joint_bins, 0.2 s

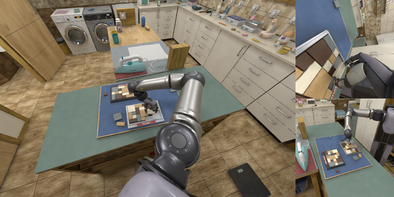R joints 89 87 70 109 95 111 -19, 259 -361 58, -22 33 -92, -83 -56 0, 31, tips 13 8 105, 12 67 105, 5 38 53, -9 36 47. Torso joints 827. Base. Head -57 52. Camera 91 -65 632, 34 -51 -79, -84 -55 0

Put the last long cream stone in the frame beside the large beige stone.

127 127 125 139 120 127 123 50 128 128 128 128 128 128 128 128 128 128 128 128 128 128 128 128 128 128
